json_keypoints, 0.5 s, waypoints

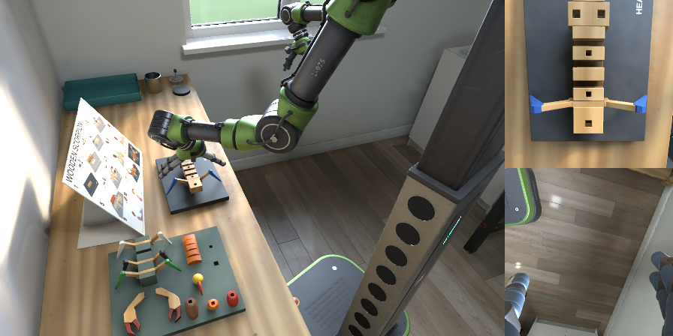R 646 -265 208, 0 0 -100, 100 0 0, 126, tips 0 -75 146, 12 74 147, -12 74 147. L 499 365 94, 21 -7 -98, -38 -92 -1, 126, tips 0 103 127, 12 -102 129, -12 -102 128. Base. Camera -266 764 851, 57 -49 -66, -63 -77 3
{"right": {"points": [646.6, -265.4, 327.5, 573.2, -265.4, 207.7, 719.3, -265.4, 207.3], "thumb": [0.0, -74.8, 145.6], "index": [11.5, 73.6, 146.7], "middle": [-11.5, 73.6, 146.7]}, "left": {"points": [474.0, 373.1, 211.0, 470.8, 297.0, 92.9, 526.7, 432.0, 94.9], "thumb": [0.0, 103.2, 126.6], "index": [11.5, -102.3, 128.6], "middle": [-11.5, -102.5, 128.4]}, "base": [0.0, 0.0, 0.000]}

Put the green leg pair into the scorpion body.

{"right": {"points": [646.3, -265.6, 327.6, 573.1, -265.6, 207.7, 719.2, -265.6, 207.5]}, "left": {"points": [439.5, 443.2, 228.8, 418.8, 400.1, 96.7, 537.8, 476.2, 134.0], "thumb": [0.0, 103.1, 126.2], "index": [11.5, -102.8, 128.0], "middle": [-11.5, -102.4, 128.1]}}
